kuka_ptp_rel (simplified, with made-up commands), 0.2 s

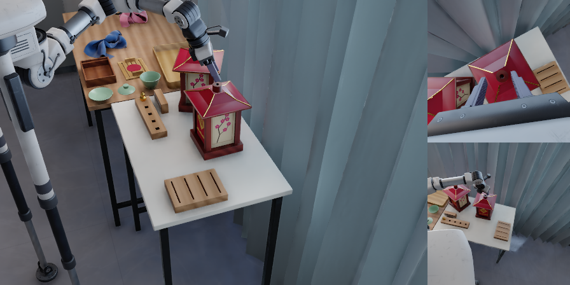R joints -17 106 80 103 90 79 -49, 694 -346 294, 30 -27 -91, -64 -77 1, 52. Torso joints 629. Camera -260 -1274 1090, 55 54 -63, 71 -71 1

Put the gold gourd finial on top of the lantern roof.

PTP_REL {A1 -5.72, A2 0.94, A3 -1.84, A4 4.74, A5 -0.81, A6 0.98, A7 -3.83}
GRIP(38.3)
